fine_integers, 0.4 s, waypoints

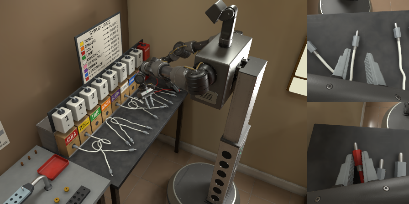R 449 -325 17, -55 -25 -80, -40 92 -1, 17. L 473 34 85, -47 11 -87, 22 97 0, 29. Camera -325 1288 1295, 41 -67 -62, -84 -53 1
44862,-32453,1730,5096,-24491,1797,1669,47312,3364,8482,-2967,-26187,-755,2877

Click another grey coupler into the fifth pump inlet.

44800,-31804,1716,5092,-24500,1762,0,46730,2994,6455,-2512,-26225,-599,2877
